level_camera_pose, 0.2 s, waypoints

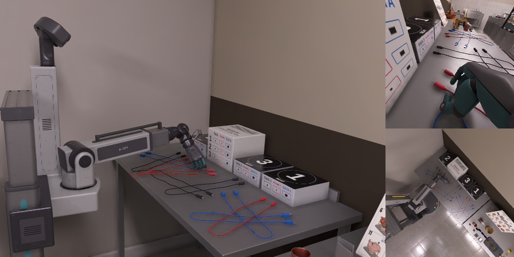R 87 662 1846, 44 88 17, 26 6 -96, 9, tips 17 28 104, 18 67 106, 7 36 87, -9 31 78, -19 33 70. Base. Camera 683, 1 24 97, 100 -3 0
R522666712544588517526506404009t500500500i500500500m500500500r500500500l500500500 B500500500

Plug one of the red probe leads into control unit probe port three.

R523666711545588517526506404009t500500501r500500499l501499501
